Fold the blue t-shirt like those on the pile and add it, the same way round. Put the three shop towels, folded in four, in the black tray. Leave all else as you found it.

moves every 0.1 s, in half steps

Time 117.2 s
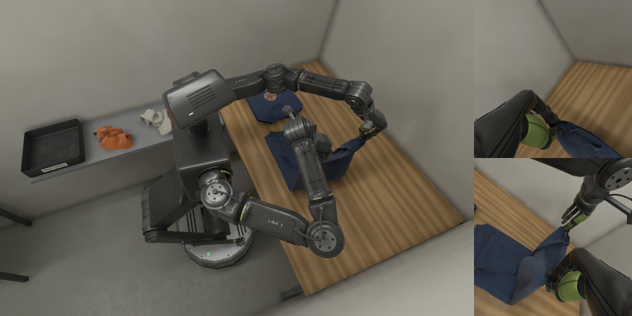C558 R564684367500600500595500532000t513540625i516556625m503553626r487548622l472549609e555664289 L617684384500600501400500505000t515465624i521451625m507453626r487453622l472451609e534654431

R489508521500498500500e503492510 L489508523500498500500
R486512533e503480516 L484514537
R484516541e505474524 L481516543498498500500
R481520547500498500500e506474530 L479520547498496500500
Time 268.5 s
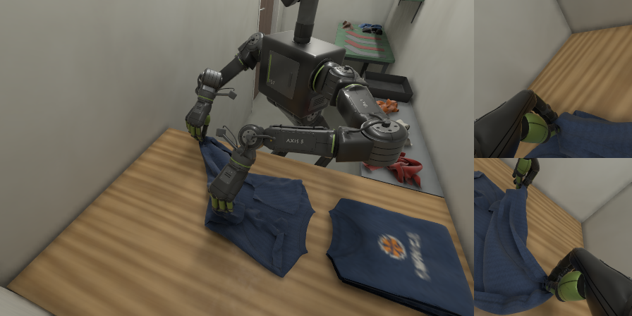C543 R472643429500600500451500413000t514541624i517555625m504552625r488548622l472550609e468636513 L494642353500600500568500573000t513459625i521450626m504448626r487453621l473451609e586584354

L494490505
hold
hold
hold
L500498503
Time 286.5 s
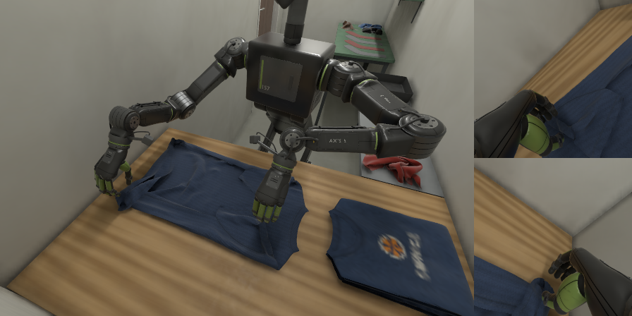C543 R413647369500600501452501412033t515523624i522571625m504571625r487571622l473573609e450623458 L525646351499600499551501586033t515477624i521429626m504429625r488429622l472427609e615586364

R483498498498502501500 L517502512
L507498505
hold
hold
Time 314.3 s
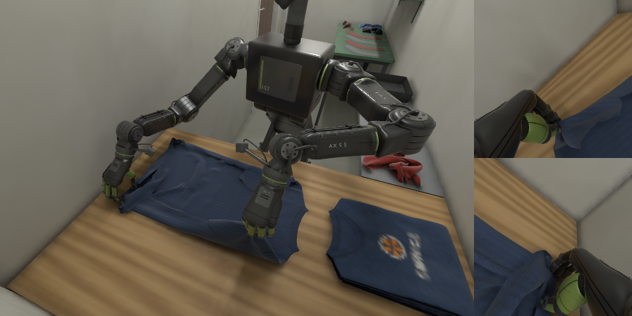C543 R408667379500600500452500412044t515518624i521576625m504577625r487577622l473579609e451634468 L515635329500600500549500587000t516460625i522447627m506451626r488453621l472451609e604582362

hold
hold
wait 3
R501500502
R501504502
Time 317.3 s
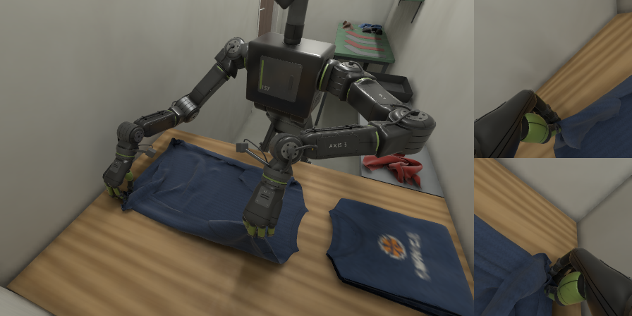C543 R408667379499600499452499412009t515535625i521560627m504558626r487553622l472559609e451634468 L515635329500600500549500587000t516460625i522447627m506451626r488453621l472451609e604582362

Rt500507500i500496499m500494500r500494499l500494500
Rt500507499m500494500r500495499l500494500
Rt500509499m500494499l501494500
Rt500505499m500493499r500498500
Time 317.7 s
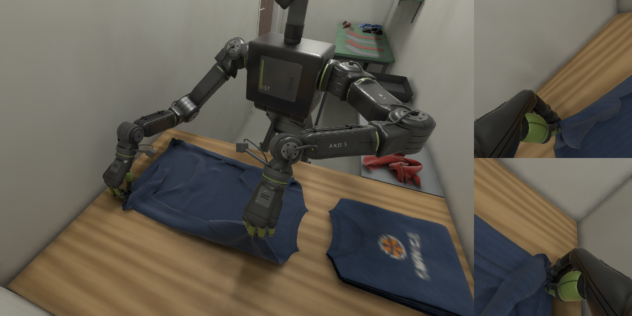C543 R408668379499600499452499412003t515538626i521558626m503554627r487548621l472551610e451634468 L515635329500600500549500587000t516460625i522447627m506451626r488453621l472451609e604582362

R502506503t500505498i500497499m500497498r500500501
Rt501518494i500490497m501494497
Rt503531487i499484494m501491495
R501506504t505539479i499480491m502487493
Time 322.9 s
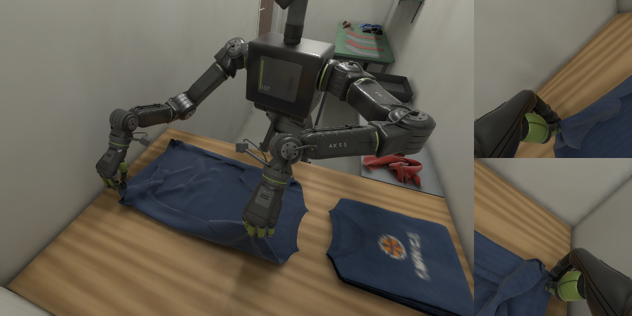C543 R408655378500600500452500413000t516540625i518555625m504554627r487547621l473549609e449629465 L515635329500600500549500587000t516460625i522447627m506451626r488453621l472451609e604582362

R501492502 L504496499
R503484500 L507492497
R502474499 L511488494
R503470498 L512488493
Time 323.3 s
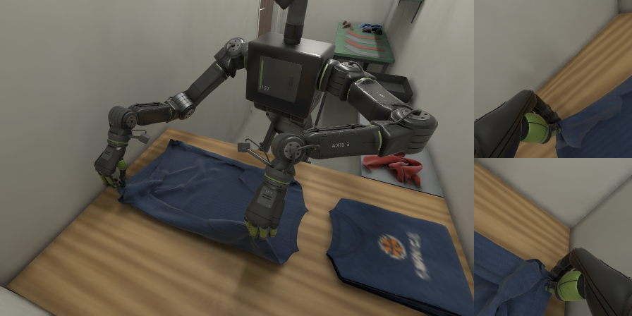C543 R408652378500600500451500413000t516540625i518555625m504554627r487547621l473549609e448628465 L517634328500600500549500587000t516460625i522447627m506451626r488453621l472451609e605581362

R502466496 L515488490500498500500
R502464496 L517486489
R502462496 L517486489
R505462496 L517486489
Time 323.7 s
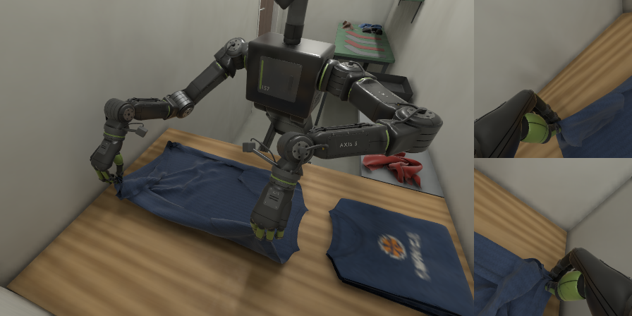C543 R408644377500600500451500413000t516540625i518555625m504554627r487547621l473549609e447625462 L520631325500600500548500588000t516460625i522447627m506451626r488453621l472451609e608581363

R505462496 L517486489
R502462496 L517484489
R502462496 L515484490
R502462496 L515484490
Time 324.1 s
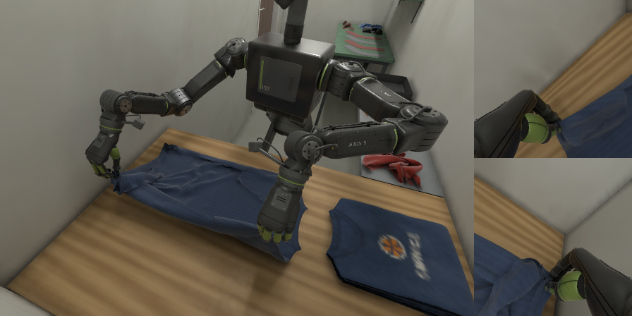C543 R409637375500600500452500413000t516540625i518555625m504554627r487547621l473549609e447621460 L523629322500600500548500587000t516460625i522447627m506451626r488453621l472451609e610580363

R502460496 L517486489
R502462499 L517486489
R502464499 L515486490
R502470499 L512488493499498498500
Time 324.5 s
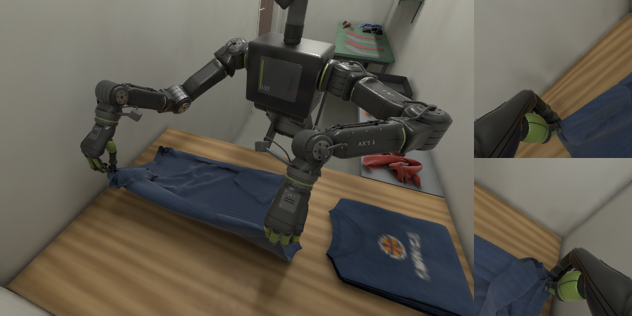C543 R409629374500600500451500413000t516540625i518555625m504554627r487547621l473549609e446617457 L526626320500600500548500588000t516460625i522447627m506451626r488453621l472451609e613580363

R502474499 L511490494
R502480499 L507492497
L507494499
R501494502 L504496502
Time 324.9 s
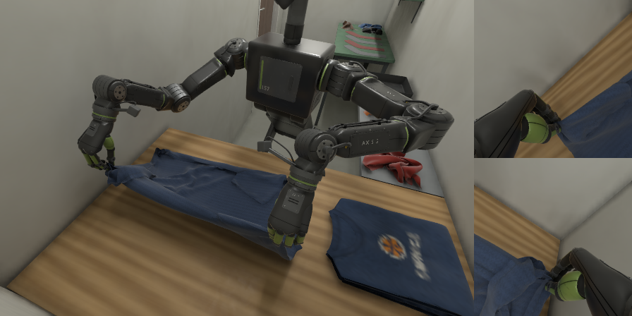C543 R409626374500600500451500413000t516540625i518555625m504554626r487547621l473549609e446614456 L528625319500600500548500588000t516460625i522447627m506451626r488453621l472451609e614579364

hold
hold
R500498503
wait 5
R498506501 L506500501
R496514501 L509502498
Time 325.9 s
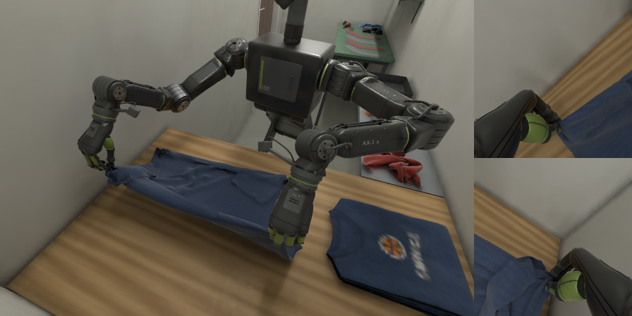C543 R408627374500600500451501413000t516540625i518555625m504554626r487547621l473549609e446614456 L528625319500600500548500588000t516460625i522447627m506451626r488453621l472451609e614579364

R493522501 L513504497
R490528500498500501500 L516504498500502500500
R489534499 L519504498
R489536499 L520506497
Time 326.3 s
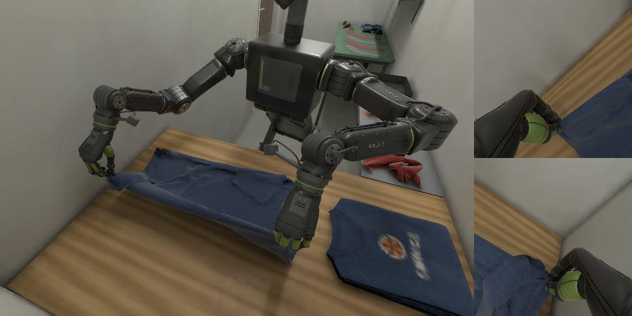C543 R406634373500600500452500413000t516540625i518555625m504554627r487547621l473549609e446617457 L532627318500600500548500587000t516460625i522447627m506451626r488453621l472451609e617580364

R489538499 L517506496
R492538499 L513506497
R493540498 L512506498e507498502
R493540498 L510506500500500500500
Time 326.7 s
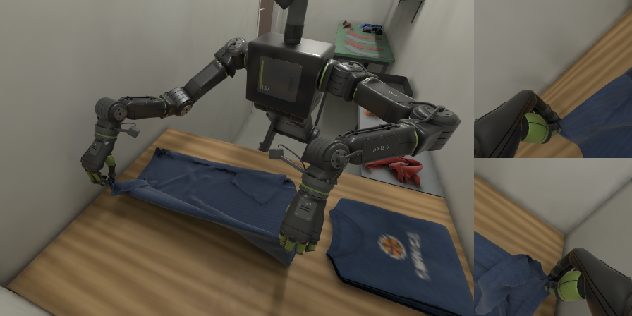C543 R405642372500600500452500413000t516540625i518555625m504554627r487547621l473549609e447619457 L534629317500600500549500587000t516460625i522447627m506451626r488453621l472451609e619581365

R495540497 L507504502
R496538498 L505504503
R496540498 L506504501
R496540498 L506506501
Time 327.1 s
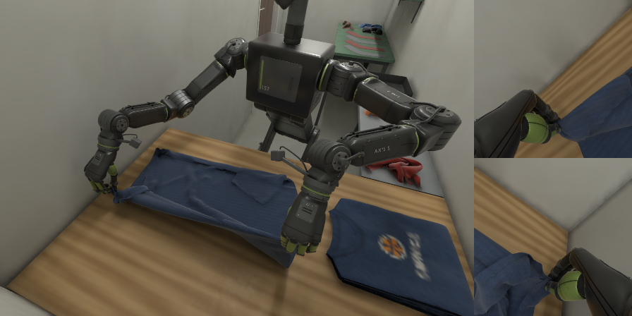C543 R404651371500600500452500413000t516540625i519555625m504554627r487547621l473549609e449622457 L535630317500600500549500587000t516460625i522447627m506451626r488453621l472451609e620581365

R496540498 L506506501500500500500
R496540498 L504504502
R496538498 L504504502
R499534498 L504504502
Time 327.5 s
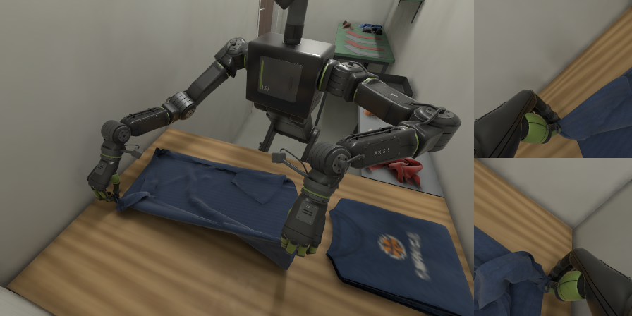C543 R403661370500600500452500413000t516540625i519555625m504554627r487547621l473549609e450623457 L535632317500600500549500587000t516460625i522447627m506451626r488453621l472451609e621582365

R498526501 L504502502
R498518501 L504500502
R497508502 L504500502
R498502504
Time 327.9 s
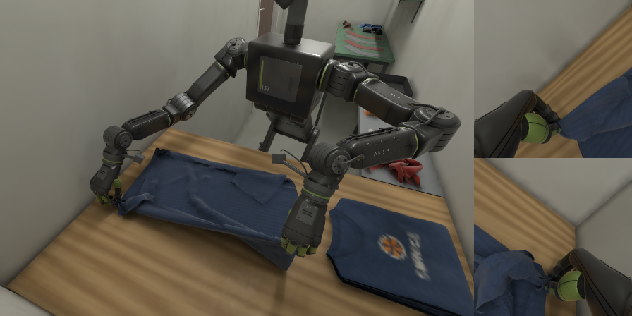C543 R403665369500600500452500412000t516540625i519555625m504554627r487547621l473549609e451624456 L536633317500600500549500587000t516460625i522447627m506451626r488453621l472451609e621582365

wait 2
R498496504
hold
Rt504536481i501482492m500487494r500501500
Rt502522490i502491496m500495496r500507501l499505500
Rt500500497i502504499m500507498r499517502l498512501
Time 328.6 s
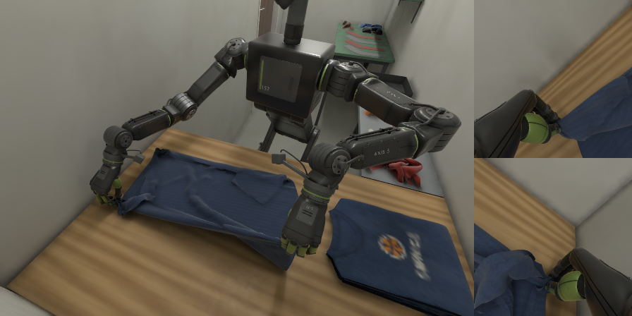C543 R403665369500600500452500412000t516541625i519556625m503554626r487549621l473551609e451624456 L536633317500600500549500587000t516460625i522447627m506451626r488453621l472451609e621582365

Rt499486499i502511500m501514500r500517500l500517500
Rt498484500i501512501m500513500r501512500l501514500
Ri501508501m500507500r501506499l501508499
Rt499495500i500502500l500504499
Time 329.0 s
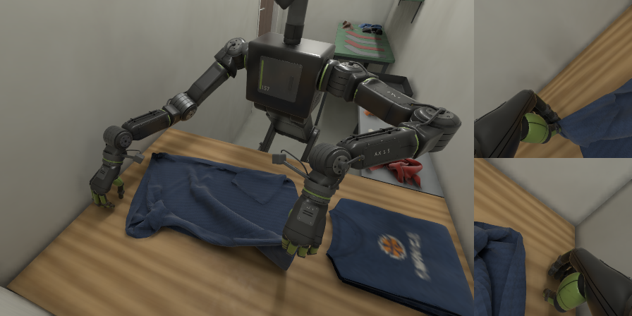C543 R402665369500600500452500413026t515527624i521568626m504568625r488566622l473568610e451624456 L536633317500600500549500587000t516460625i522447627m506451626r488453621l472451609e621582365

Rt500499500
Rl500501500
hold
hold
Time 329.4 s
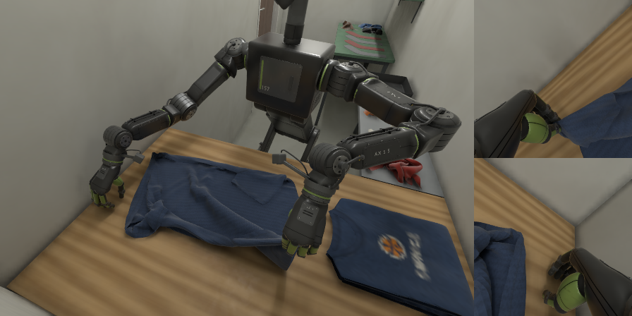C543 R403665369500600500452500413027t515526624i521567625m504568625r488568621l472570609e451624456 L536633317500600500549500587000t516460625i522447627m506451626r488453621l472451609e621582365

Rt500501500
hold
hold
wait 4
R501486502t500495500i500505500m500505500r500505500l500505500
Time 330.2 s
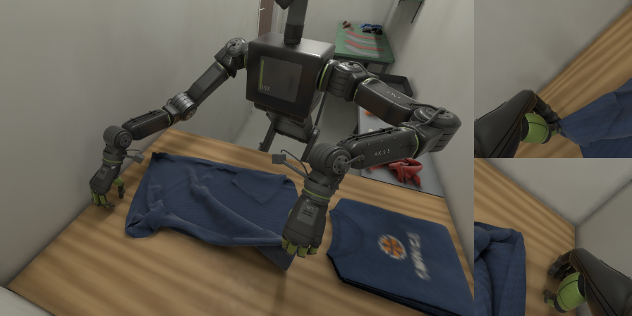C543 R403665369500600500452500413026t515527624i521567625m504568625r488568621l472570609e451624456 L536633317500600500549500587000t516460625i522447627m506451626r488453621l472451609e621582365

R502472503
R502460503m500503500
R504456505
R505456503500502500500
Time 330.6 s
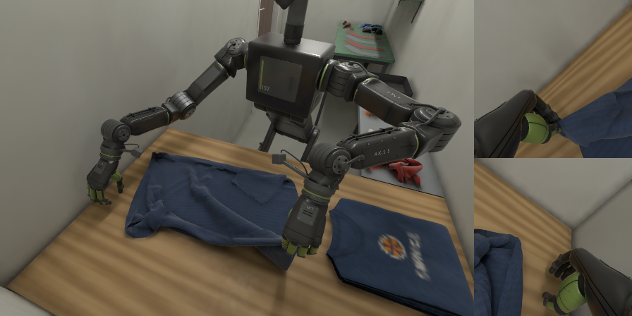C543 R403658370500600500451500413035t515522624i521572625m504572625r488572621l472575609e450623457 L536633317500600500549500587000t516460625i522447627m506451626r488453621l472451609e621582365

R507462505499506498500
R509466505499514498500
R511472507500522500500
R515476509500524500500
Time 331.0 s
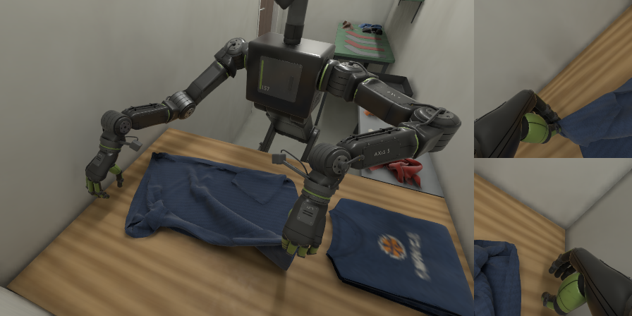C543 R404651370500600499445499417036t515522624i521572625m504572625r488572621l472575609e450623457 L536633317500600500549500587000t516460625i522447627m506451626r488453621l472451609e621582365

R516478510502524499500
R516480513502526499500
R516480513500526500500
R517484512501524502500
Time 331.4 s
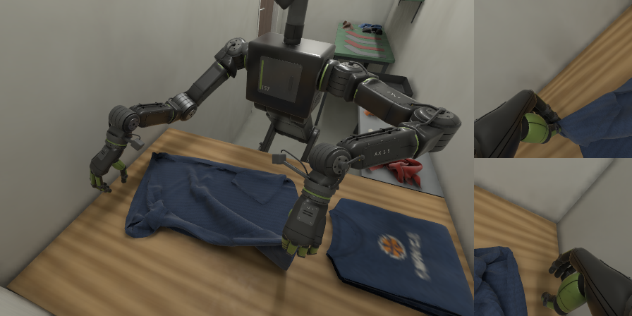C543 R408647372500600499428500430036t515522624i521572625m504572625r488572621l472575609e451625457 L536633317500600500549500587000t516460625i522447627m506451626r488453621l472451609e621582365

R516488510501524502500
R514492512502524499500
R514496512502524499500
R513498510500526500500
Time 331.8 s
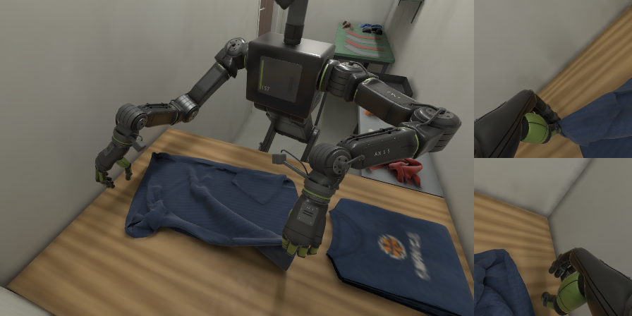C543 R411645374500600500417500444036t515522624i521572625m504572625r488572621l472575609e453626456 L536633317500600500549500587000t516460625i522447627m506451626r488453621l472451609e621582365

R512498508500526500500
R510496510500524500500
R512496508500524500500
R512498508500524500500
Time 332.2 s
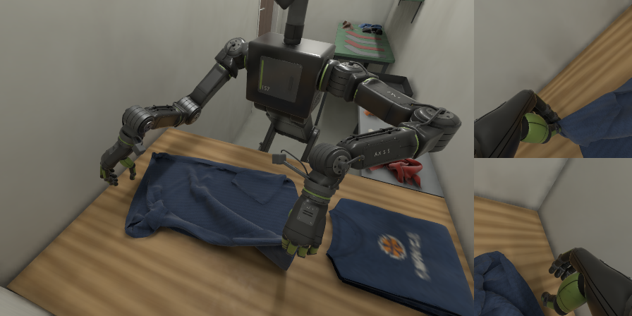C543 R413645376500600499408500461036t515522624i521572625m504572625r488572621l472575609e456627454 L536633317500600500549500587000t516460625i522447627m506451626r488453621l472451609e621582365

R511498507500524500500
R511498507502526499500
R511498507502526499500
R509498508501524502500
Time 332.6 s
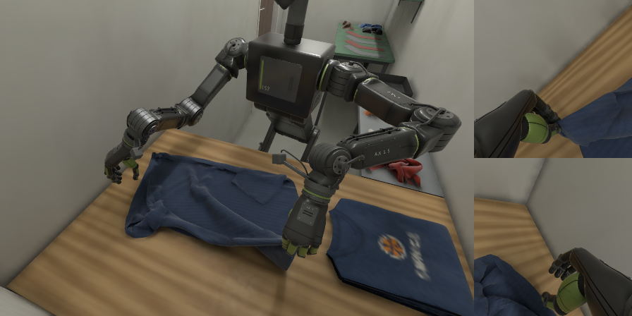C543 R416645377501600499402501479036t515522624i521572625m504572625r488572621l472575609e458627451 L536633317500600500549500587000t516460625i522447627m506451626r488453621l472451609e621582365

R509498508501524502500
R508498507500522500500
R507498505500520500500
R505498506500516500500
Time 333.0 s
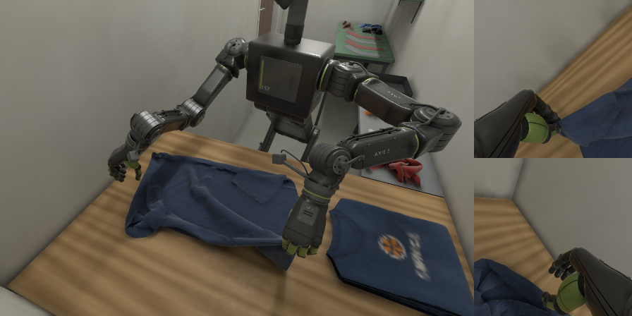C543 R417645378500600500400500496036t515522624i521572625m504572625r488572621l472575609e461626448 L536633317500600500549500587000t516460625i522447627m506451626r488453621l472451609e621582365

R504498505500512500500
hold
R500498503500502500500
hold
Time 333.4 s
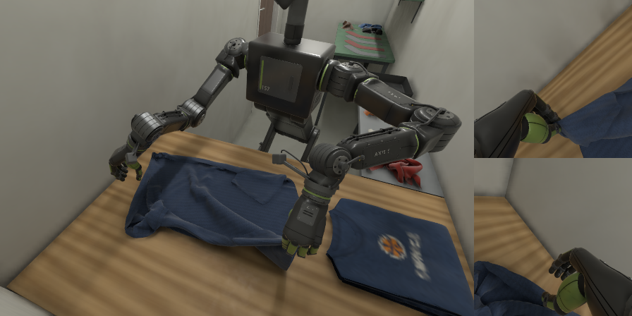C543 R418645378500600500400500502036t515522624i521572625m504572625r488572621l472575609e461626447 L536633317500600500549500587000t516460625i522447627m506451626r488453621l472451609e621582365

hold
R509498495e499494498
R520500487500496500500
R531502478500494500500
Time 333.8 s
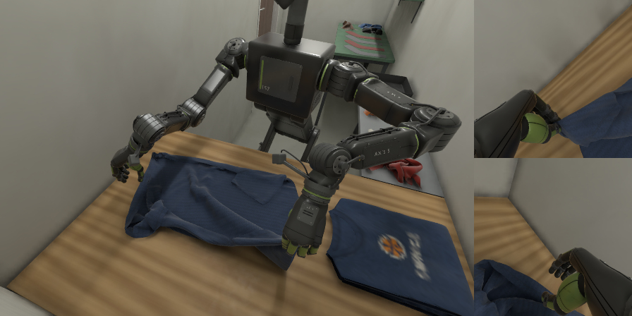C543 R421645376500600500400500500036t515522624i521572625m504572625r488572621l472575609e461625447 L536633317500600500549500587000t516460625i522447627m506451626r488453621l472451609e621582365

R542504469500494500500
R545504464500494500500
R545504464500492500500
R545504467500492500500
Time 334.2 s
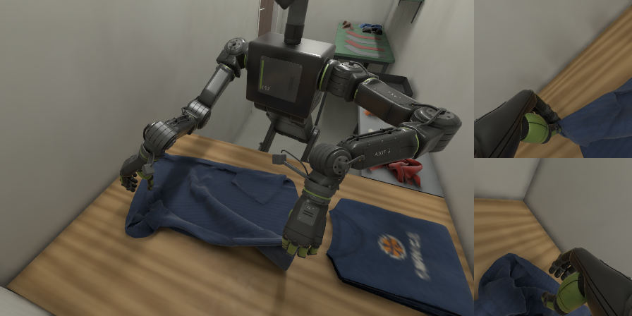C543 R430647368500600500400500495036t515522624i521572625m504572625r488572621l472575609e467624442 L536633317500600500549500587000t516460625i522447627m506451626r488453621l472451609e621582365

R545504467499492498500
R545504464499492498500e517482479
R544502465500492500500e506474482
R534502475e506478488
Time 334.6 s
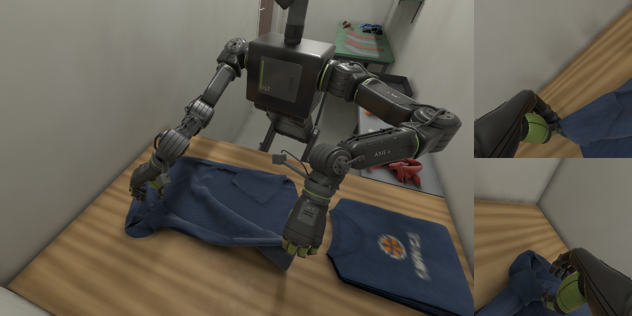C543 R440648360500600500401500489036t515522624i521572625m504572625r488572621l472575609e471621438 L536633317500600500549500587000t516460625i522447627m506451626r488453621l472451609e621582365

R523500484500496500500e505484491
R512498493
hold
hold
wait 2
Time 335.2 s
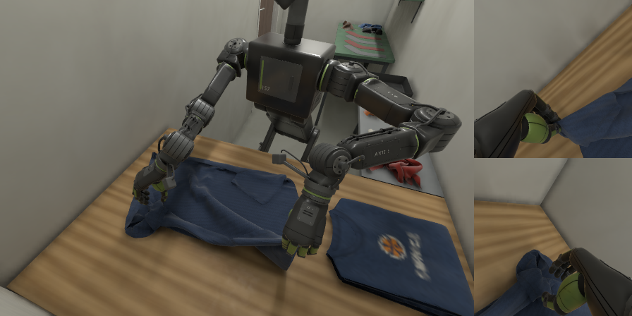C543 R442648358500600500401500488036t515522624i521572625m504572625r488572621l472575609e471619436 L536633317500600500549500587000t516460625i522447627m506451626r488453621l472451609e621582365

hold
R498500504
hold
R498498504
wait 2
R501504502
